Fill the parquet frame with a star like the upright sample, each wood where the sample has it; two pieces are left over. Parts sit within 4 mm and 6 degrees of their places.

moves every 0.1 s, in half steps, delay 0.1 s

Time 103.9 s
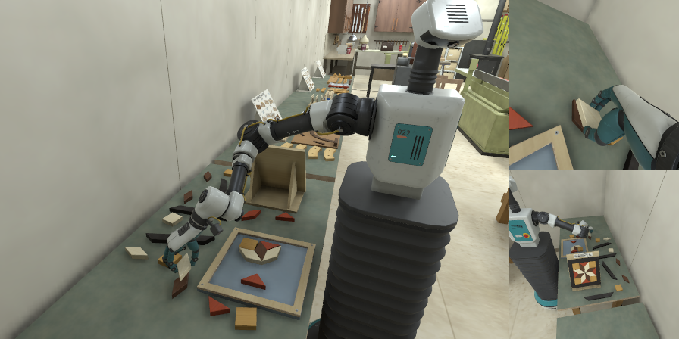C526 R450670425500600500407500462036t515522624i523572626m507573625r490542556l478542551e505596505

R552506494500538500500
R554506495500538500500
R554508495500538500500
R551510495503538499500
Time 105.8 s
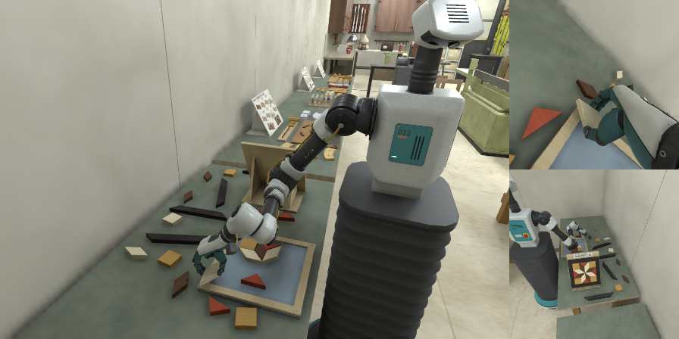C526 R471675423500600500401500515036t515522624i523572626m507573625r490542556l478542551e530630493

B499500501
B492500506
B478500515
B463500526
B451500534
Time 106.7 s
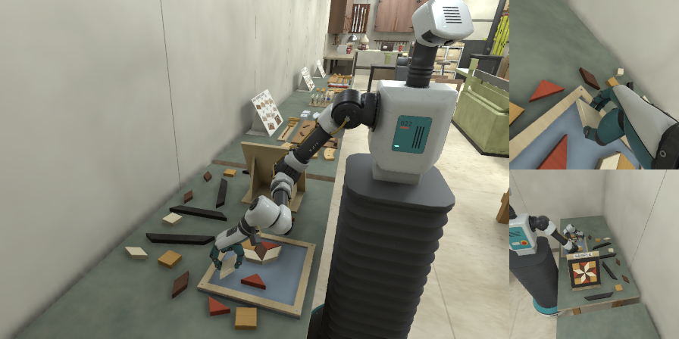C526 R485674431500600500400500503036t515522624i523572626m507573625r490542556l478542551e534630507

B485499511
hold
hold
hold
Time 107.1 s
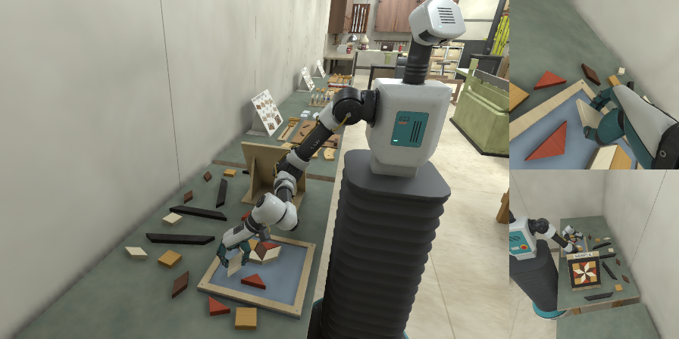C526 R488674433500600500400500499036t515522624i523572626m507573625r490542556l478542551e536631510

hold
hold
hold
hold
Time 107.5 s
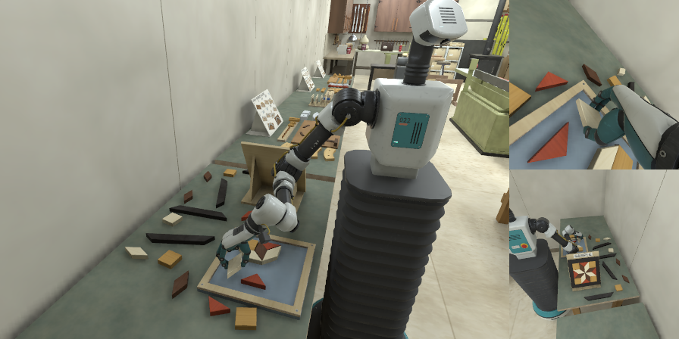C526 R488675432500600500400500499036t515522624i523572626m507573625r490542556l478542551e535630511

hold
R506494497500504500500
R514488499500508500500
R522486502500516500500
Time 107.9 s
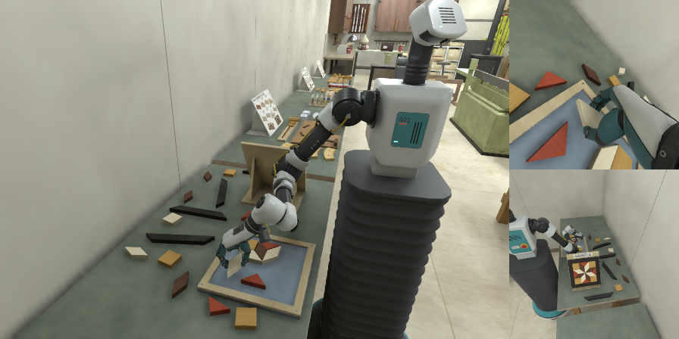C526 R488674432500600500400500500036t515522624i523572626m507573625r490542556l478542551e535630511

R531490502500522500500
R540496503500530500500
R546502504502534501500
R542506504502530501500
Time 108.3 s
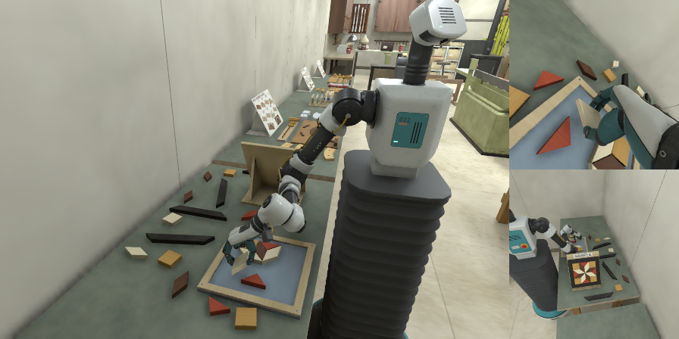C526 R494673433500600500401500514036t515522624i523572626m507573625r490542556l478542551e541635507

R533508503502524501500
R520504502500514500500
hold
hold
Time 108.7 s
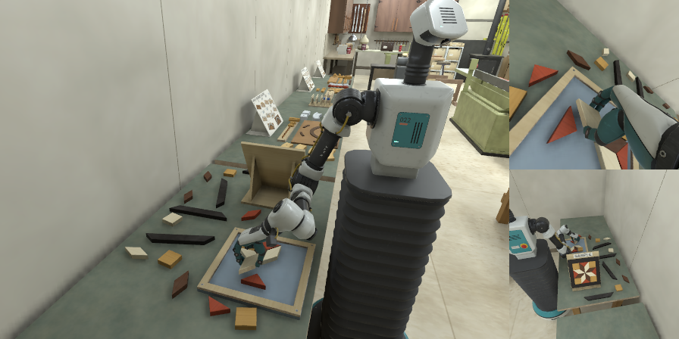C526 R500674434500600500405500530036t515522624i523572626m507573625r490542556l478542551e550640501

R503498499
hold
hold
hold
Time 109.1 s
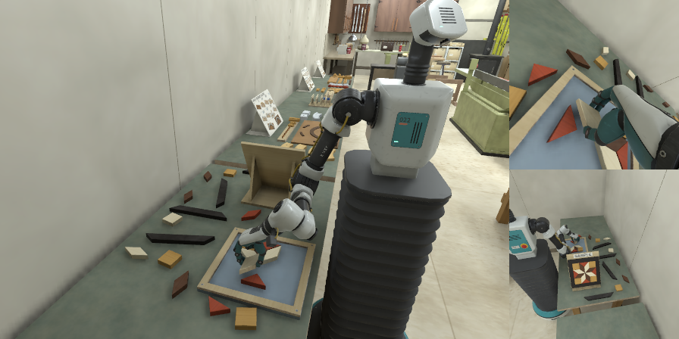C526 R501675434500600500405500531036t515522624i523572626m507573625r490542556l478542551e551640501

R501508498500502500500
R503518499498502499500
R503528499
R504528498
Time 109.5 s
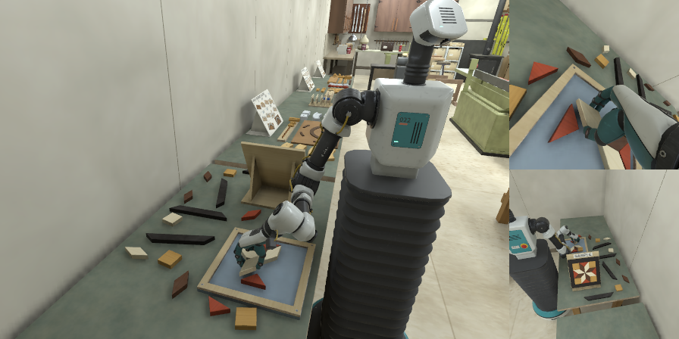C526 R501677434501600499405501532036t515522624i523572626m507573625r490542556l478542551e551640501

R502524497
R503516495
R505512496
R503506495
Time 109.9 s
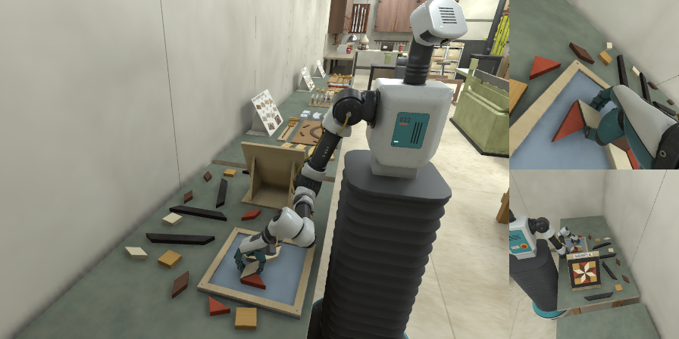C526 R501682433501600499405501532036t515522624i523572626m507572625r490542556l478542551e553641501

hold
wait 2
Rt500507499i500496499m500497499
Rt500499500i500499500m500499500
Rt500498500i500502500m500502500
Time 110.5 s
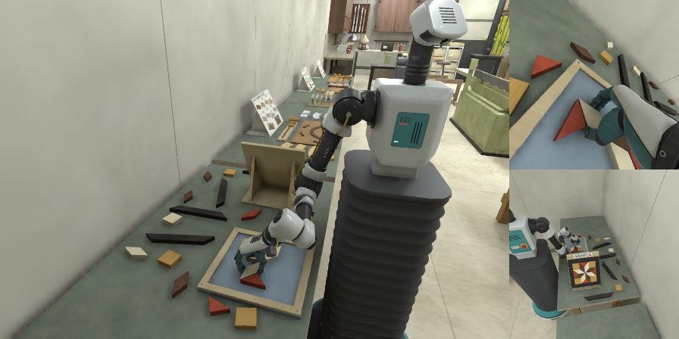C526 R501683433500600499405501532036t515521624i523572626m507573625r490542556l478542551e554641500

Rt500496500i500505500m500504500
Rt500494500i500508500m500507500r500499502l500499501
Rt500495500i500506500m500505500r501497503l500500503
Ri500502500r500499506l500499503
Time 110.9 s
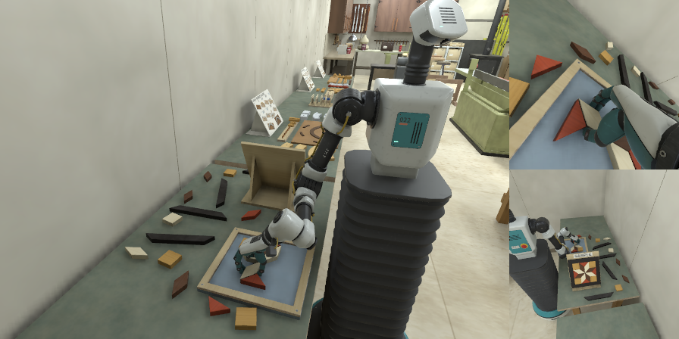C526 R501683433501600499405501532045t515517624i524577626m507577625r490542557l478541551e554641500

Rr500499504l501498506
Rr500500503
Rr500500502l500500503
R503490499r500500502l500500502
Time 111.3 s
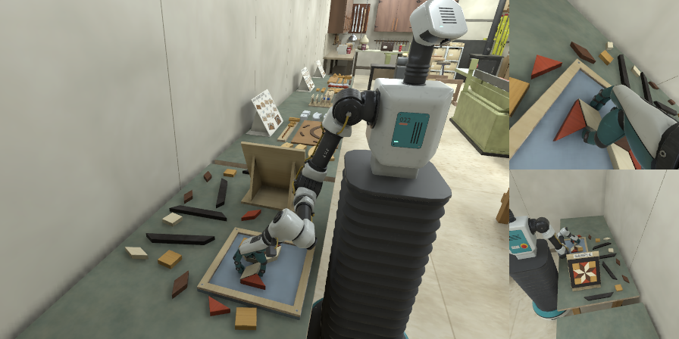C526 R501683433501600499405501532051t515514624i524580626m507579625r490540562l478540556e554641500

R503478499r500500502
R497460498r500500502
R487444495500496500500r500500502
R462438489500490500500
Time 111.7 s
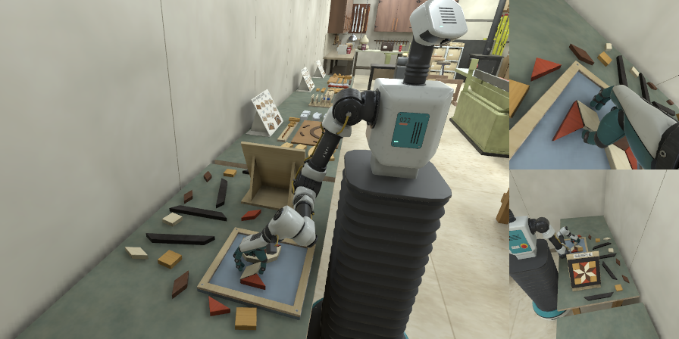C526 R501679433501600499405501532051t515514624i524580626m507579625r490540565l478539559e553641500

R429444483502484501500
R401458479502478501500
R387474475500476500500
R387488475500474500500
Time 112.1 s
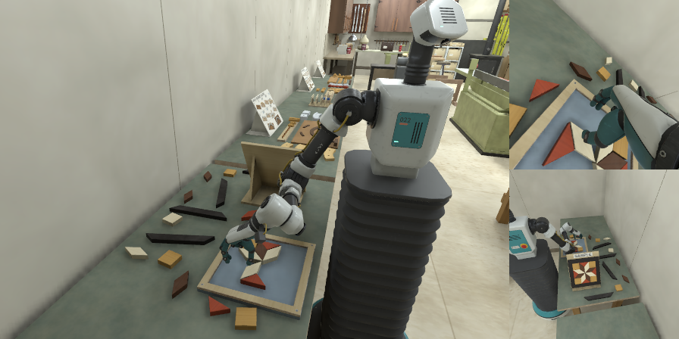C526 R488669430500600500402500522051t515514624i524580626m507579625r490540566l478539559e537634501

R385496474500474500500
R387502475499474502500
R384508476499474502500
R398512480499476502500
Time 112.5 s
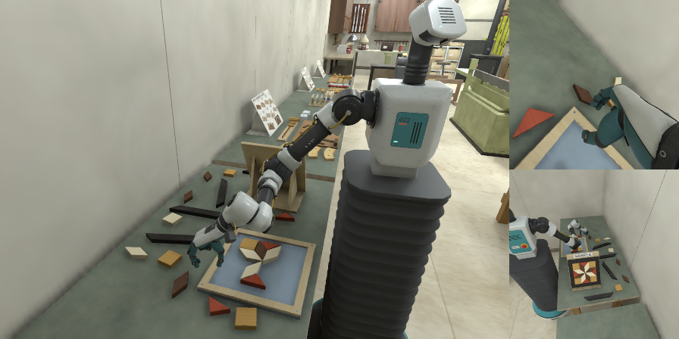C526 R468668426501600500400501507051t515514624i524580626m507579625r490540566l478539559e523624498

R417512483499480502500
R447508487499488502500
R474502494501494503500
R493500496
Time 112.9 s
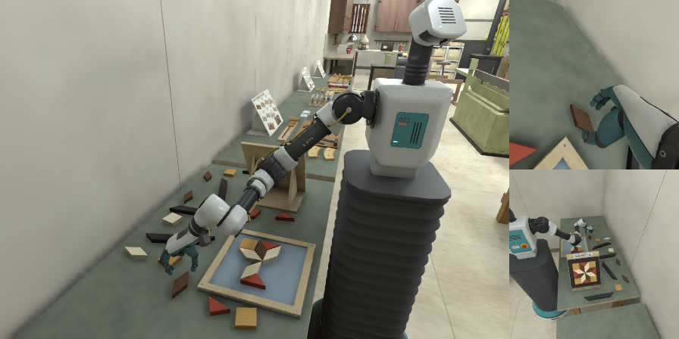C526 R448671421501600500400501492051t515514624i524580626m507579625r490540566l478539559e519621491

R500498500
hold
hold
hold
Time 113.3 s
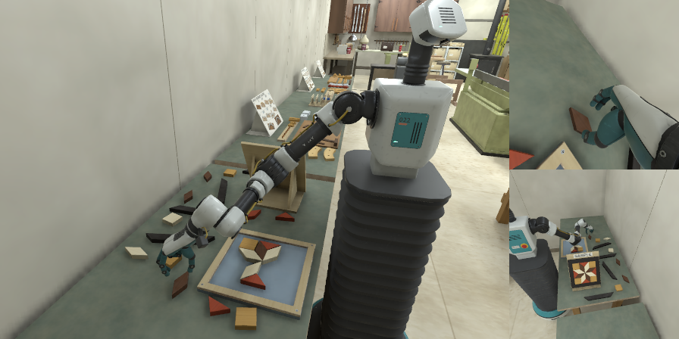C526 R447671421500600501400500491051t515514624i524580626m507579625r490540566l478539559e519621489

hold
hold
hold
R503496502
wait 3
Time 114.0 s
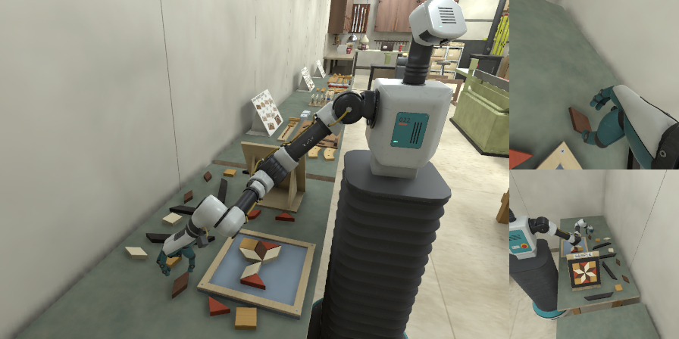C526 R447671421500600500400500491051t515514624i524580626m507579625r490540566l478539559e519621490

R503526499
R503554499497498501500
R504566500
R503554502
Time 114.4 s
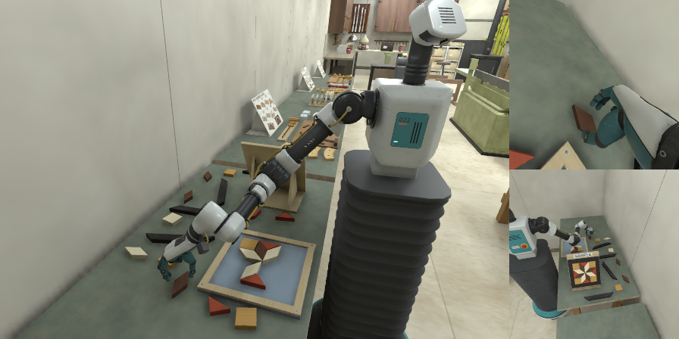C526 R447677421500600500400500490051t515514624i524580626m507579625r490540566l478539559e521623488

R504534500
R502516501
hold
hold
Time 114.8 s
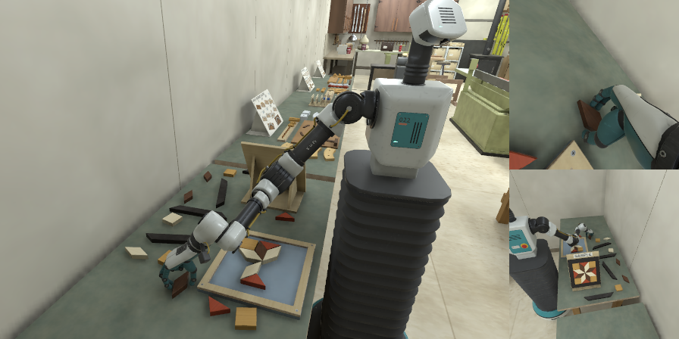C526 R447685421500600499401500490051t515514624i524580626m507579625r490540566l478539559e524625486

hold
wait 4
Rt500510500i500495500m500490500
hold
Rt500505500i500495500m500495500
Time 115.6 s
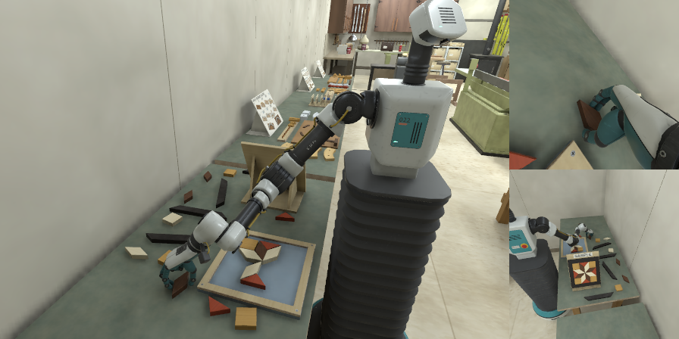C526 R447685421500600499401500490042t515519624i524577626m507574625r490540566l478539559e524625486

Rt500498500i500494500
Rt500501500i500499500m500498500
R502496501t500508499i500498499m499495499r500500499l501500499
Rt501514497i500496499m499493498r500500497l501500497
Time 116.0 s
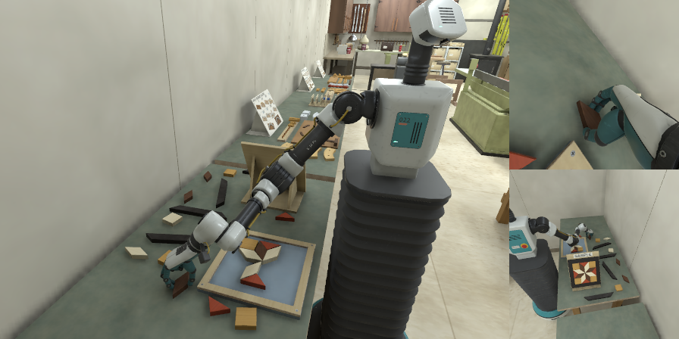C526 R447685421500600499401500490039t515519625i524573626m507572626r490540566l478539559e524625486

Rt501515497i499494499
Rt501515497i499493499m500492498r500500497l501500497
Rr500500497l501500498
Rt500514497l500500498
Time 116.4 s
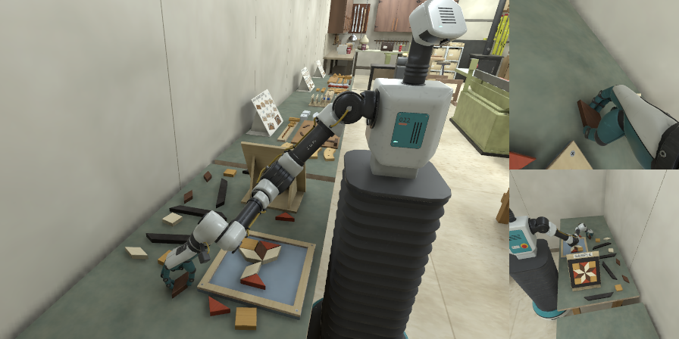C526 R447685421500600499401500490036t516521624i523573625m506572625r490540563l479539556e524625486

Rr500500497l500500498
R503488499
R503476499r500501497l500501498
R504458500500502500500
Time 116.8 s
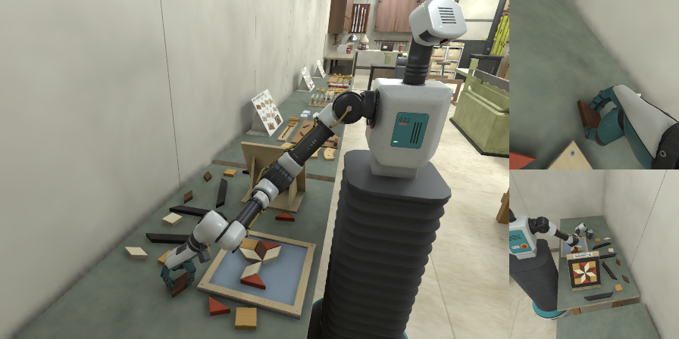C526 R447685421500600499401500490036t515521624i523572625m506572626r490540559l479539554e524625486

R507440504501506498500
R518432508502514497500m500491497r500501499l500501499
R535434516501526494500
R548448521499534490500
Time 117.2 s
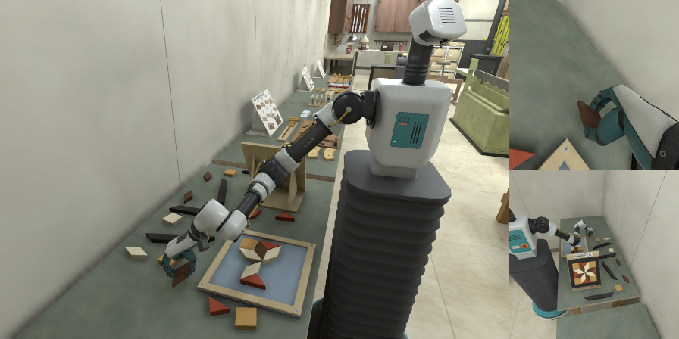C526 R448675422501600500400501494036t515521624i523572625m506572626r490541557l479541552e521622490

R553464524499540490500r499501499l500501499
R552480526500540488500
R553492524498540487500
R550496525497540489500r500502499
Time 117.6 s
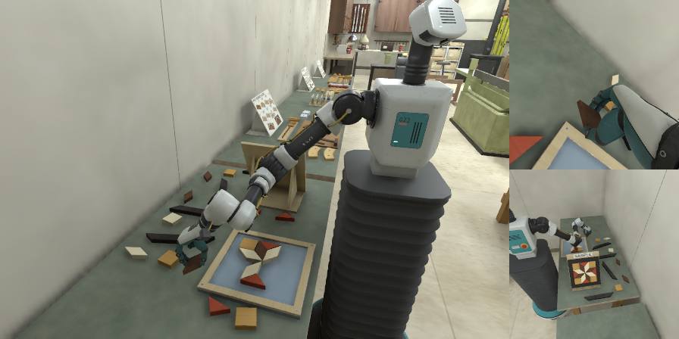C526 R459668427507600497403508522036t515521624i523572625m507572625r490542556l478542551e519621494

R552500526497540489500
R552502526497540489500
R552502526496540491500
R553502524496540491500
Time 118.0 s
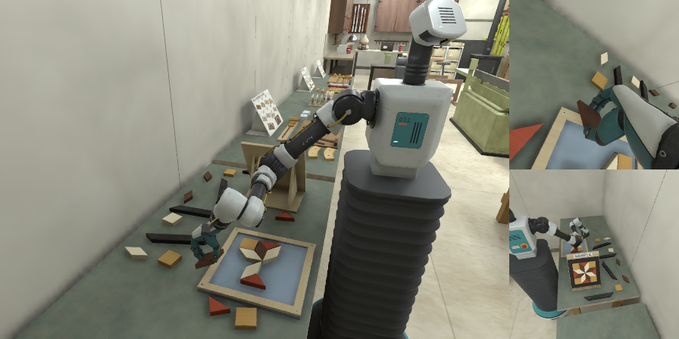C526 R469668432513599492413515547036t515521624i523572625m507572625r490543556l478542551e520621498

R553504524494540490500
R553506524493540491500
R552508526493540491500
R554508527493540491500
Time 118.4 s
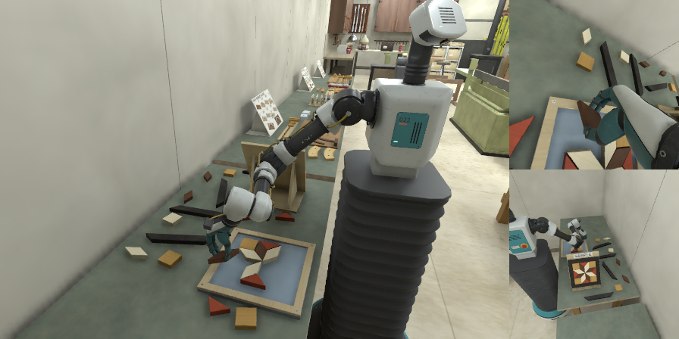C526 R479669437515598484430522568036t515521624i523572625m507572625r490543556l478542551e519619503

R552510526493540491500
R549510524492536493500
R541508517494530494500
R528504512495520497500
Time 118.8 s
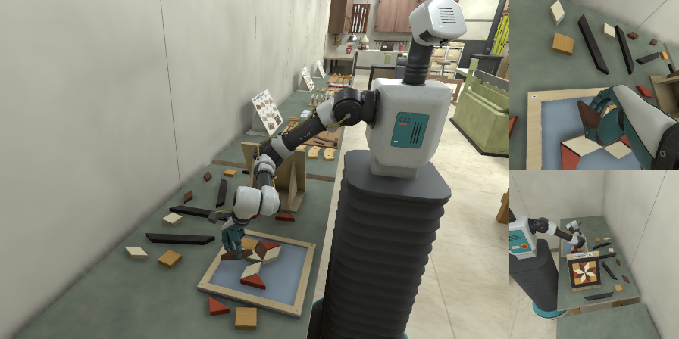C526 R488671441514596476448528581036t515521624i523572625m507572625r490543556l478542551e517614510

R514502504498510499500
hold
R503498499501502498500
hold
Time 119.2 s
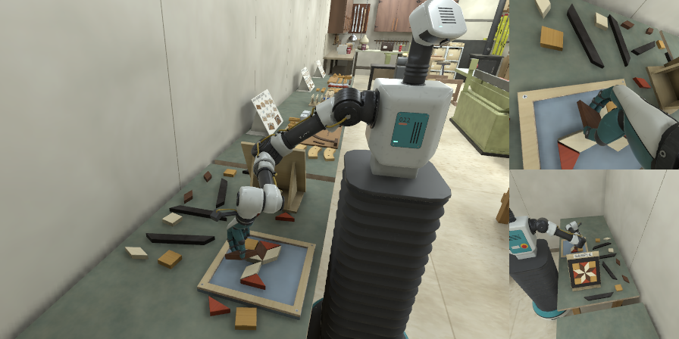C526 R491672443513595473456530585036t515521624i523572625m507572625r490543556l478542551e516612512

hold
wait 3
R501498498
R502498497
R502498497
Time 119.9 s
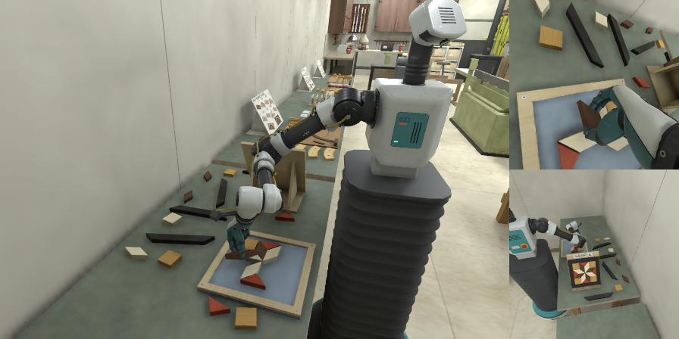C526 R491672443513595473457530585036t515521624i523572625m507572625r490543556l478542551e516612512

R502498497
hold
hold
hold
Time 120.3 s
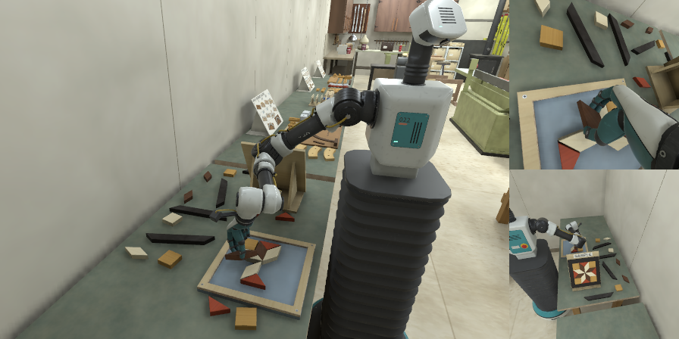C526 R491673442513595473457530585036t515521624i523572625m507572625r490543556l478542551e516613511

R499508497499498502500
R499520497
R501530498498498499500
R504530500
R511524502
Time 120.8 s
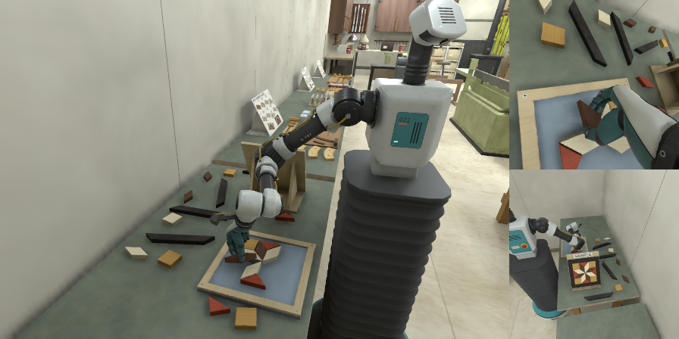C526 R491675442513595473456530585036t515521624i523572625m507572625r490543556l478542551e519617511

R516516500
R517508498
R514504499
R510502499
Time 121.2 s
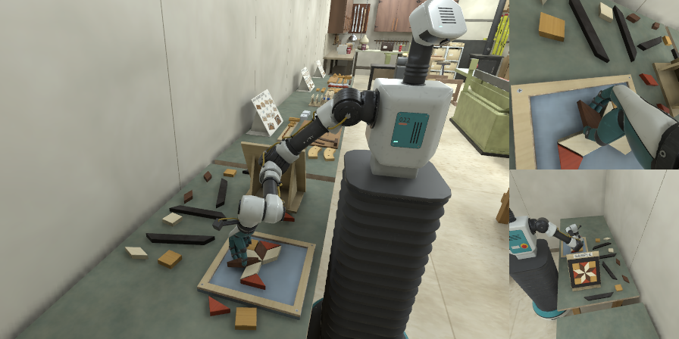C526 R492680442514595472456531584036t515521624i523572625m507572625r490543556l478542551e523621511

hold
R503498499
hold
hold
Rt500507499i500497500m500496499
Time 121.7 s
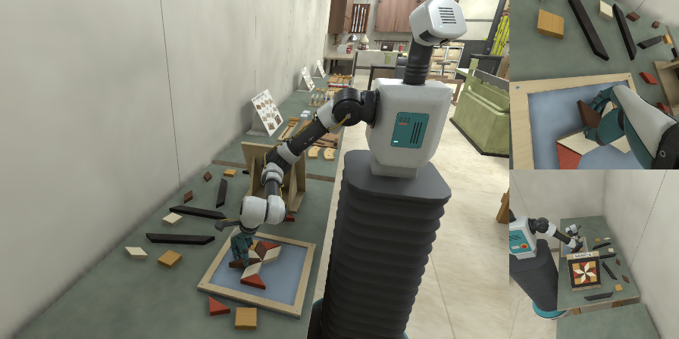C526 R494681442514595472456531584036t515521624i524572626m507572625r490543556l478542551e524622511

Rt500501500i500500501m500499500
Rt500498500i500502500m500502500
Rt500496500i500504500m500504500
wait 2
Rm500502500r500498504l500498504
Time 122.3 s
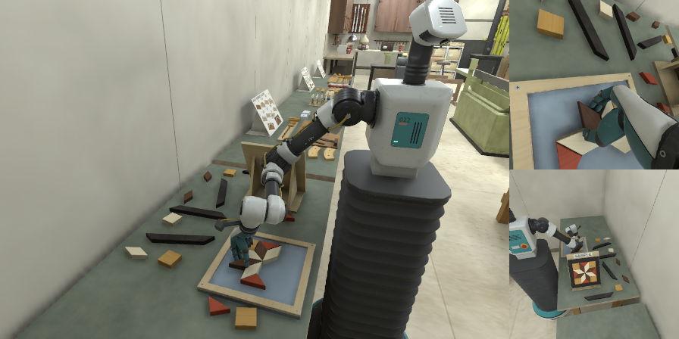C526 R494681442514595472456531584044t515517624i524576626m507576626r490543556l478542551e524622511

Rr500499503l500499503
Rr500498507l501498505
R502496497r500499504l500500503
R503496495r500500504l500500503
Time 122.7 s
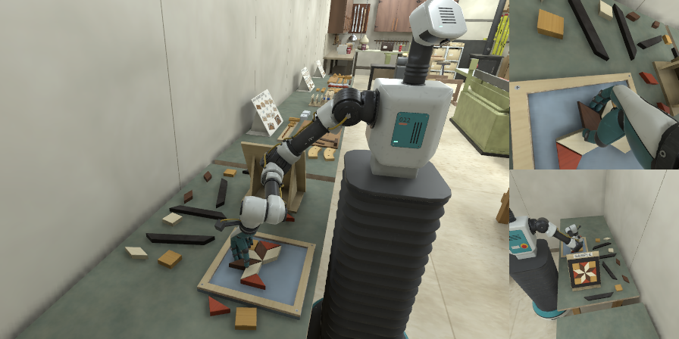C526 R494681442514595472456531584045t515516624i524576626m507577626r490541561l478540555e524622511

R505496491r500500502l500500502
R506494494r500500502
R504486498
R500478500r500500502l501500501
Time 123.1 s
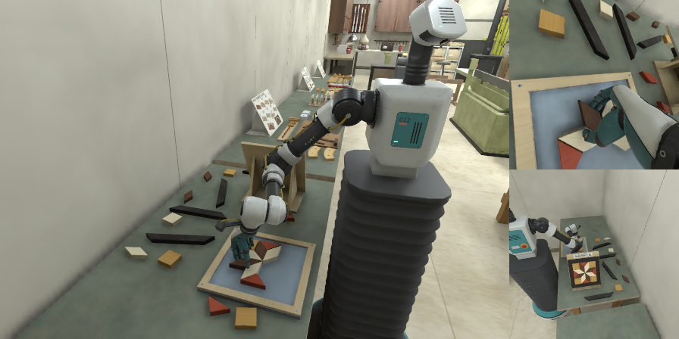C526 R494681441514595472456531584046t515516624i524577626m507577626r490541564l478540558e525623510

R500472500r500499501
R490464501502498501500r500499501
R476456502503492502500l500499501
R450452506507486504500
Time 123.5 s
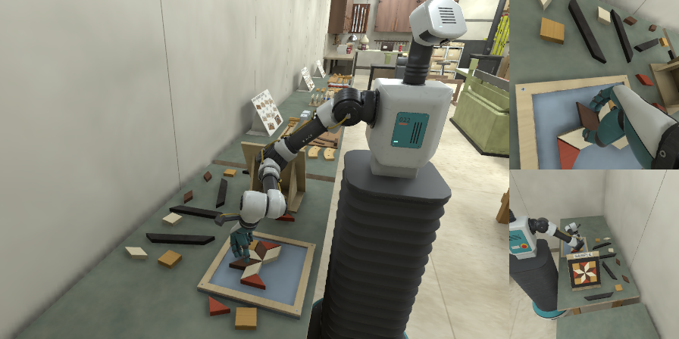C526 R493675442513595473455530584046t515516624i524577626m507577626r490540566l479540559e521618511

R423456508510478506500
R406466510512474507500
R396478511514472508500
R396488511513470510500
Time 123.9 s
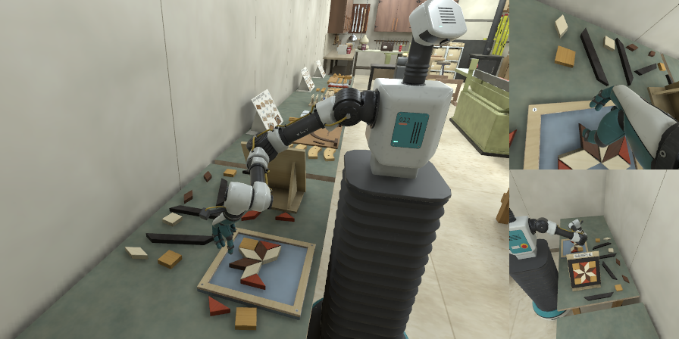C526 R477668444513597481442523578046t515516624i524577626m507577626r490540566l479539560e512607510

R395496512512470512500
R397502513509470512500
R397506513509470512500
R399508515511472513500
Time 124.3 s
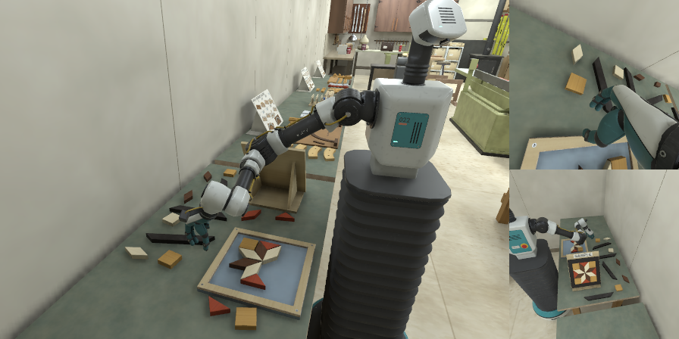C526 R456668447510599491426513566046t515516624i524577626m507577626r490540566l479539560e511608506

R399512515510472515500
R410512512508474514500
R427512510506478513500
R452508507504484509500
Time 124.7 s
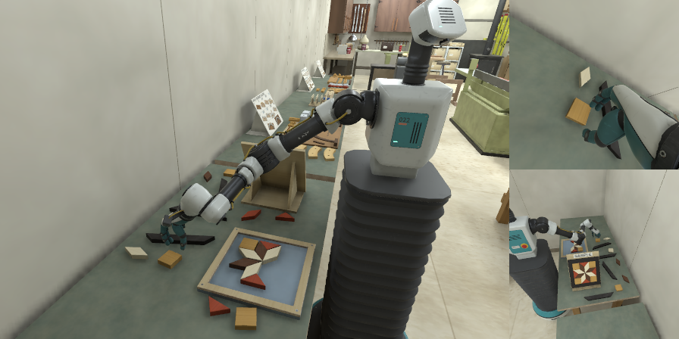C526 R436670449503600498414504552046t515516624i524577626m507577626r490540566l479539560e512611498

R477504503
hold
R503498499
hold
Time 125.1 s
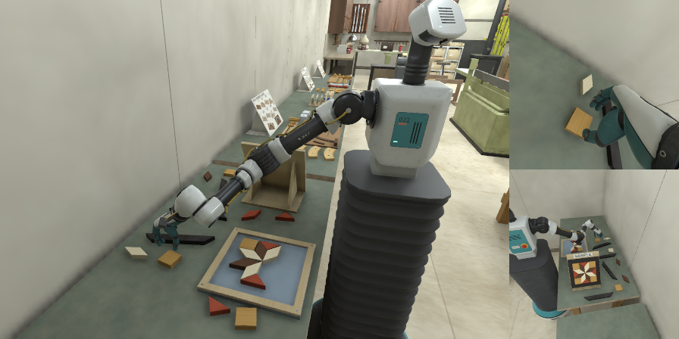C526 R431671450500600500412501547046t515516624i524577626m507577626r490540566l479539560e513613495

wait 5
R503494502
hold
hold
hold
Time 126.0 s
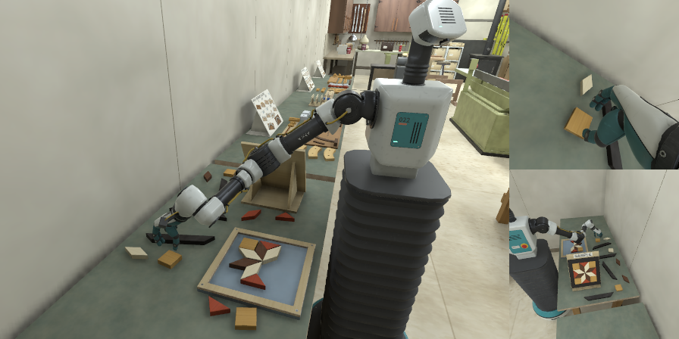C526 R431671450500600500412500547046t515516624i524577626m507577626r490540566l479539560e513613495

R503506502t500495500i500506500m500505500
R503516502502500501500t500489500i500511500m500511500
R503524502
R504524500t500494500
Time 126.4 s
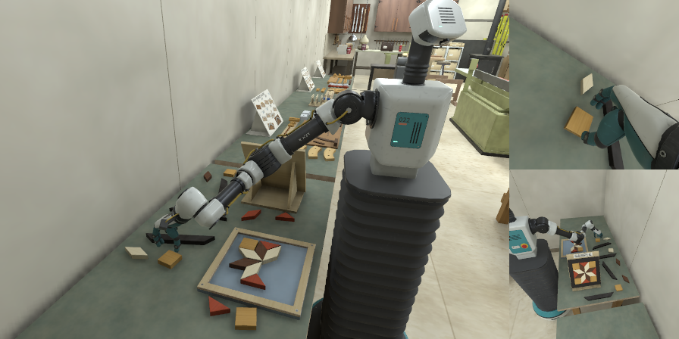C526 R431674451500600500412500547060t515509624i524585626m507585626r490540566l479539560e513614495

R503522499
R502524501
R502532501
R502540501
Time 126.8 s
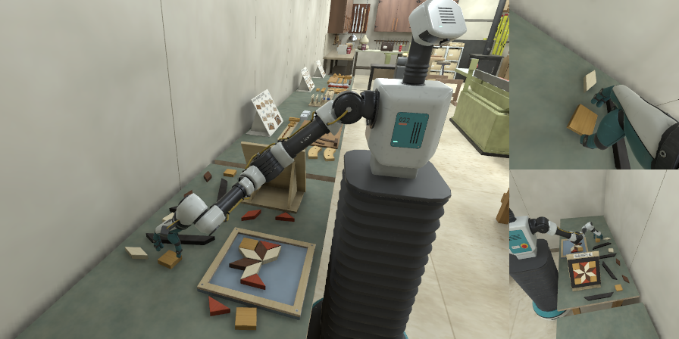C526 R431678451500600500412500547067t515506624i524587626m507588626r490540566l479539560e515616491

R504532500
R503514499
R503500499
hold
